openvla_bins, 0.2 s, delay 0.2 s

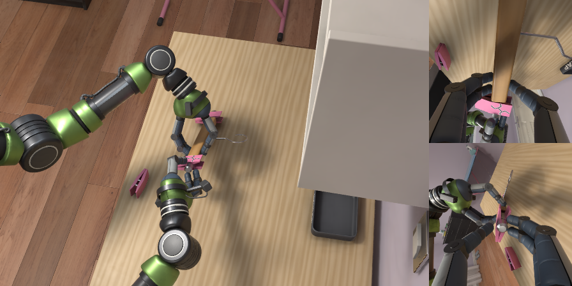R -64 61 1345, 18 -45 88, 46 82 33, 22, tips 0 -20 146, 12 19 147, -12 19 147. L -46 16 1421, 7 94 34, 98 -1 -19, 22, tips 0 20 145, 12 -18 146, -12 -19 146. Base. Camera 1308, -1 -57 -82

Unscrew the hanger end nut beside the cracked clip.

129 128 128 137 108 168 45 128 128 128 128 128 128 128 128 128 128 128 128 128 128 128 15 128 128 128 128 128 128 128 128 128 128 128 128
